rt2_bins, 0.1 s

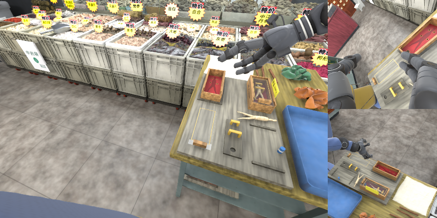R 685 107 267, -10 73 -68, 76 -38 -53, 106, tips 0 -69 177, 15 60 178, -15 60 178. Base. Camera 124 40 521, 60 40 -69, 55 -84 -1

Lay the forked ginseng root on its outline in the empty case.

0 133 112 115 107 131 116 103 128 130 128 128 128 128 128 128 128 128 128 128
